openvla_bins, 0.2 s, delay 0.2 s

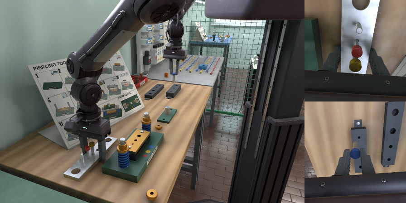R 114 -153 1117, 0 92 39, -93 -14 32, 19. L -184 165 676, 0 92 39, -93 -14 33, 52. Base. Camera 427, 0 -92 -39

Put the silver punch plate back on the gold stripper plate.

119 136 94 128 128 128 1 128 128 128 129 128 128 97 128 128 128
